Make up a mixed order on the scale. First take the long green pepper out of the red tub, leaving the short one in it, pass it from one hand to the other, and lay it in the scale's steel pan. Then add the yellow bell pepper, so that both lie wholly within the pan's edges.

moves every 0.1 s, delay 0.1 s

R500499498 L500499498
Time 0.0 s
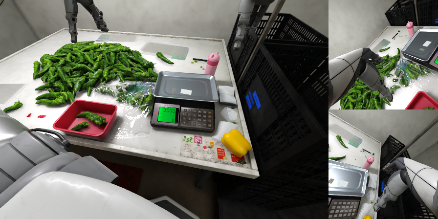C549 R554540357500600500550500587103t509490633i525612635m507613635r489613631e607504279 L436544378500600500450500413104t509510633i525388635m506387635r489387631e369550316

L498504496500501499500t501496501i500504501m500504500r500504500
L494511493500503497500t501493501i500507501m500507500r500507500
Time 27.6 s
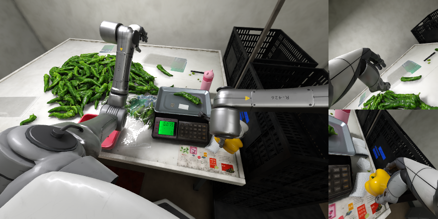C549 R565625324509600497583494556064t511507634i525587635m507587635r489586631e613542286 L469580440514586549464551422051t513483634i525416636m507416635r489416631e445614340

R466477537500494500500t499518499
R464483539500493500500t499518499
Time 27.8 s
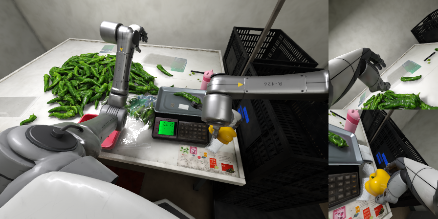C549 R556618334510599497580494560064t511507634i525587635m507587635r489586631e605537291 L469580440513586549464551422051t513483634i525416636m507416635r489416631e445614340

R463487540501493500500t499518499
R463491540501493500500t499518499
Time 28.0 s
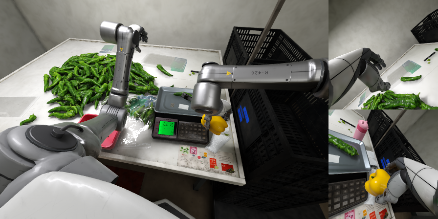C549 R548616343510599497577494564064t511507634i525587635m507587635r489586631e597536295 L469580440513586549464551422051t513483634i525416636m507416635r489416631e445614339

R462493541501493501500t498517499
R462495542501492501500t498517499
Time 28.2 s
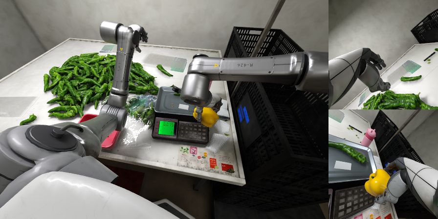C549 R540614351510599497573494568064t511507634i525587635m507587635r489586631e589536299 L469580440513586549464551422051t513483634i525416636m507416635r489416631e445614339

R462497542502492500500t498518499
R462499541502492500500t498518499
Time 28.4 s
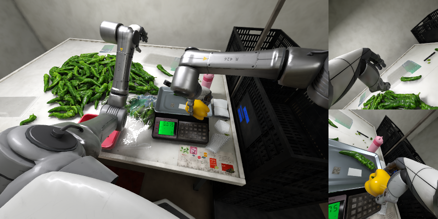C549 R534614358510599498570495571064t511506634i525587635m507587635r489586631e585536300 L469580440513586549464551422051t513483634i525416636m507416635r489416631e445614339

R462500541501493501500t498518499e458516511
R463502541501493501500t498518499
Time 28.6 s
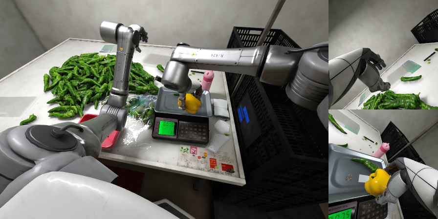C549 R526614367510599498566494574064t511507634i525587635m507587635r489586631e576537303 L469580440513586549464551422051t513483634i525416636m507416635r489416631e445614339

R465507539502493500500t498518499
R468511535502493500500t498518499
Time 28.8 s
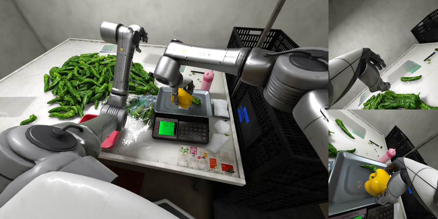C549 R517616378510599498562495578064t511507634i525587635m507587635r489586631e562543306 L470580440513586549464551422051t513483634i525416636m507416635r489416631e445614339

R478515524t498517499e468524501
R489516512502498501500t498517499e482527500
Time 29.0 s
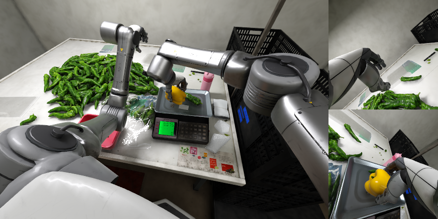C549 R512618383510599499559495580064t511507634i525587635m507587635r489586631e557544306 L470581440513586549464551422051t513483634i525416636m507416635r489416631e445614339

R498511503t498518499
R501503499502499500500t498518499
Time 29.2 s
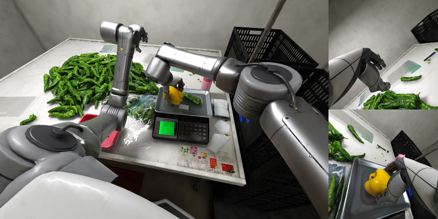C549 R510621385510600499559495581064t511506634i525587635m507587635r489586631e553549306 L470580440514586549464551422051t513483634i525416636m507416635r489416631e446614339

Rt498518499
Rt497518499
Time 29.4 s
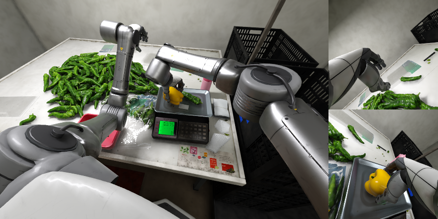C549 R510621385510600500558494581064t511506634i525587635m507587635r489586631e553550306 L470580440513586549464551422051t513483634i525416636m507416635r489416631e445614339

R501501499t497518499
R502507500t497518499
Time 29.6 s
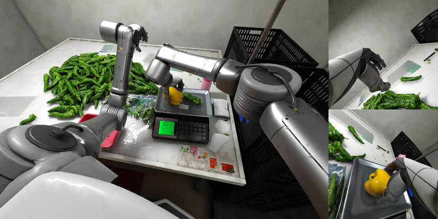C549 R510621385510599501558494581064t511506634i525587635m507587635r489586631e553550306 L470580440514586549464551422051t513483634i525416636m507416635r489416631e445614340

R503513500t497518499
R503513500t497518499
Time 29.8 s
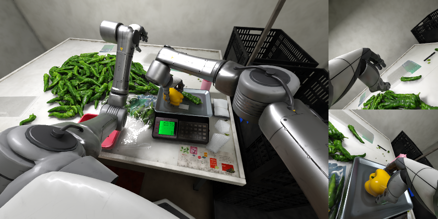C549 R511624385510600501558494581064t511506634i525587635m507587635r489586631e553551306 L470580440514586549464551422051t513483634i525416636m507416635r489416631e445614340

R501510499t497517499
R500504498t497517499
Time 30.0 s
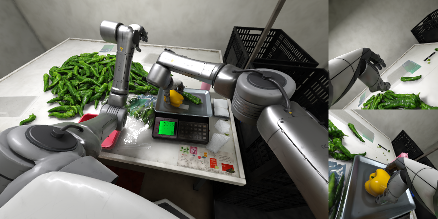C549 R511627386510599501558494581064t511506634i525587635m507587635r489586631e552553306 L470580440513586549464551422051t513483634i525416636m507416635r489416631e445614339

R500500498t497518499
Rt497518499
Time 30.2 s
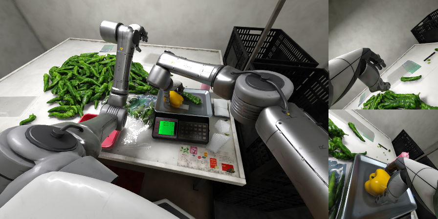C549 R511628386510599501558494581064t511506634i525587635m507587635r489586631e552554306 L470580440514586549464551422051t513483634i525416636m507416635r489416631e445614340

Rt497518499
Rt497517499
Rt497517499
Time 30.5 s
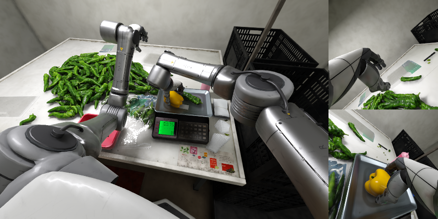C549 R511628386510599501558494581064t511506634i525587635m507587635r489586631e552554306 L470580440514586549464551422051t513483634i525416636m507416635r489416631e445614340

R500498498t497517499
Rt496518499
Rt496518499
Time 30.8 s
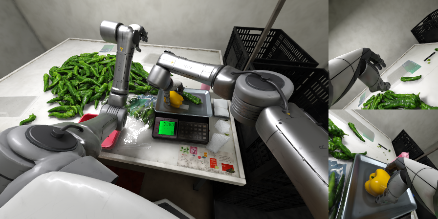C549 R511628386510600501558494581064t511506634i525587635m507587635r489586631e552554306 L470580440514586549464551422051t513483634i525416636m507416635r489416631e445614339

Rt496517499
Rt496517499
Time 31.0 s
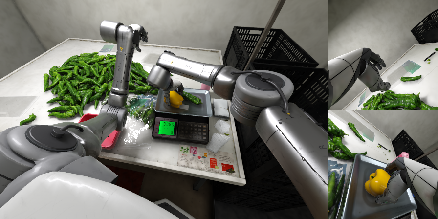C549 R511628386510599501558494581064t511506634i525587635m507587635r489586631e552554306 L470580440514586549464551422051t513483634i525416636m507416635r489416631e445614340

Rt496517499
Rt498508500i500496500m500498500r500498500
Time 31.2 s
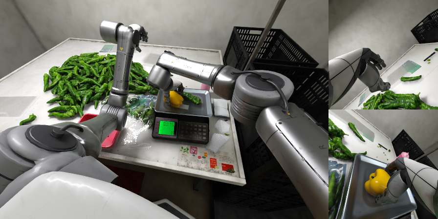C549 R511628386510599501558494581065t511506634i525588635m507587635r489586631e552554306 L470580440514586549464551422051t513483634i525416636m507416635r489416631e445614340

R501499498t500499500i500501500m500501500r500501500
hold
R500499498m500501500r500501500
Rt500501500i500501500m500501500r500501500
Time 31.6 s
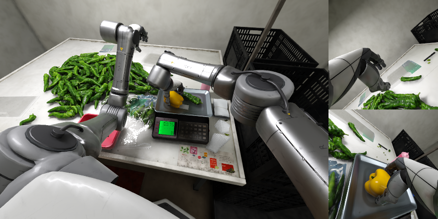C549 R511628386510600501558494581068t511504634i525589635m507588635r489587631e552554306 L470580440514586549464551422051t513483634i525416636m507416635r489416631e445614340

Rt500499500i500501500m500502500r500502500
R500499498t499496500i500506500m500506500r500506500
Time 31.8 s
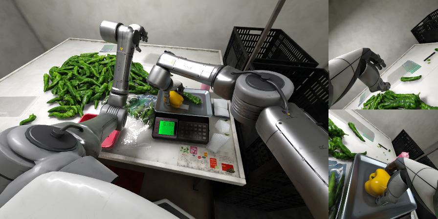C549 R511628386510600501558494581069t511504634i525590635m507589635r489588631e552554306 L470580440514586549464551422051t513483634i525416636m507416635r489416631e445614340

R500499497t499492500i500513500m500512500r500512500
R500499497t499491500i500514500m500513500r500514500
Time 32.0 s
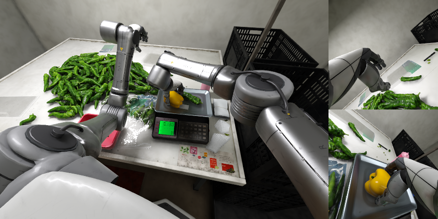C549 R511628385510600501558494581076t510501634i525594636m507593635r489592631e552554306 L470580440514586549464551422051t513483634i525416636m507416635r489416631e445614340

Rt499493500i500510500m500511500r500512500
R499494498t500497500
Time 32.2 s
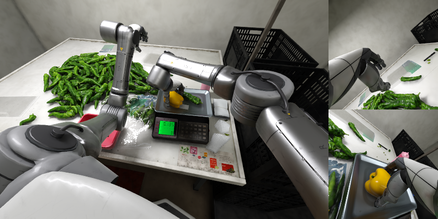C549 R511628385510600501558494581089t510496634i525602636m507601635r489600631e552554306 L470580440514586549464551422051t513483634i525416636m507416635r489416631e445614340

R498485498t500501500
R498472497t500502500
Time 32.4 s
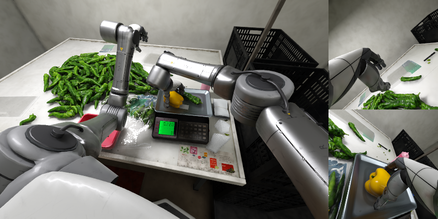C549 R511627385510600501558494581097t509493634i525607636m507606635r489606631e552553306 L470580440514586549464551422051t513483634i525416636m507416635r489416631e445614340

R498461495t500502500
R500457487
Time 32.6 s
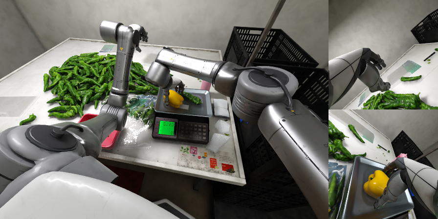C549 R510622385510600501558494581096t509494634i525607636m507606635r489607631e553550306 L470580440514586549464551422051t513483634i525416636m507416635r489416631e445614339

R504460476
R507468473
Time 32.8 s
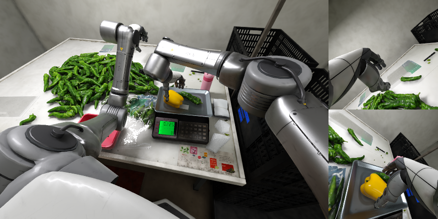C549 R510613383510599501558493581095t510495634i525607636m507606635r489607631e555544306 L470580440514586549464551422051t513483634i525416636m507416635r489416631e445614339

R506478477499501500500e517489498
R503488485
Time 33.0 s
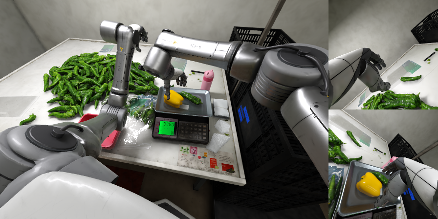C549 R511605376510600502558493581095t510495634i525607636m507607635r489607631e562538305 L470580440514586549464551422051t513483634i525416636m507416635r489416631e445614340

R502495493
R501499497
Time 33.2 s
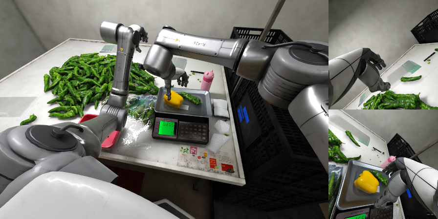C549 R512604374510600501559493581095t510495634i525607636m507607635r489607631e563538305 L470580440514586550464551422051t513483634i525416636m507416635r489416631e445614339

hold
hold
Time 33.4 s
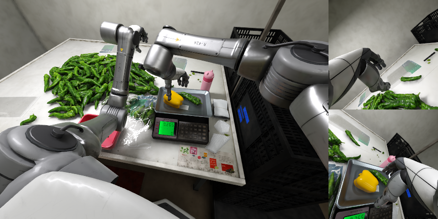C549 R512604374510600501559494581095t510495634i525607636m507607635r489607631e564538305 L470581440514586549464551422051t513483634i525416636m507416635r489416631e445614339

hold
hold
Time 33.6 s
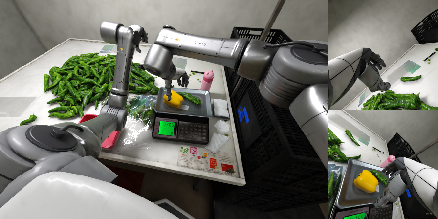C549 R512604374510600500559494581095t510495634i525607636m507607635r489607631e564538305 L470581440514586549464551422051t513483634i525416636m507416635r489416631e445614339

hold
hold
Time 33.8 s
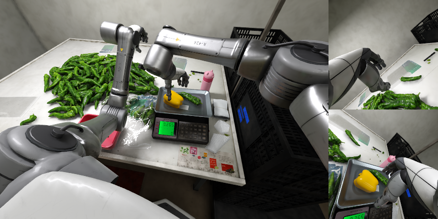C549 R512604374510600500559494581095t510495634i525607636m507607635r489607631e564538305 L470580440514586549464551422051t513483634i525416636m507416635r489416631e445614339

hold
hold
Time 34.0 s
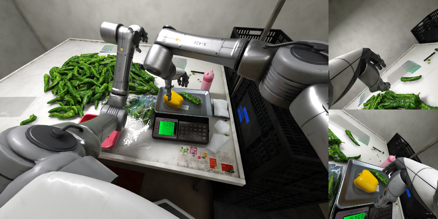C549 R512604374510600500559494581095t510495634i525607636m507607635r489607631e564538305 L470580440514586549464551422051t513483634i525416636m507416635r489416631e445614339

done
